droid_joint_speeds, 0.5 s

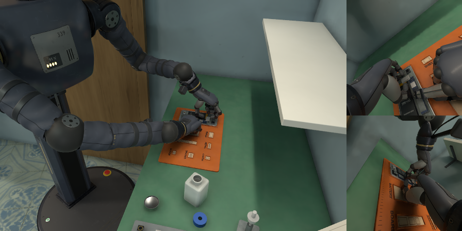R joints 64 -9 -106 57 -42 19 102, 435 283 -12, 3 41 -91, -11 91 40, 0, tips 33 77 96, 29 115 119, 6 40 64, -10 38 59, -22 38 54. L joints -11 36 4 119 15 -72 41, 450 381 11, 8 -4 -100, -90 -43 -5, 13, tips 17 -27 106, 17 -67 108, 6 -44 75, -10 -40 66, -21 -39 60. Torso joints 715. Camera 848 -370 670, -48 63 -61, 79 62 1

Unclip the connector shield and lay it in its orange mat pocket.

[0.00, 0.00, 0.00, 0.00, 0.00, 0.00, 0.00, 1.00, 0.000, 0.000, -0.002, -0.002, -0.006, 0.001, 0.000, 0.000, 0.000, 0.000, 0.000, 0.000, 0.000, 0.000, 0.000, 0.00, -0.01, -0.01, -0.04, -0.01, 0.03, -0.01, 0.95, 0.000, -0.010, 0.000, 0.002, 0.014, 0.002, 0.000, 0.000, 0.000, 0.000, 0.000, 0.000, 0.000, 0.000, 0.000, 0.000]
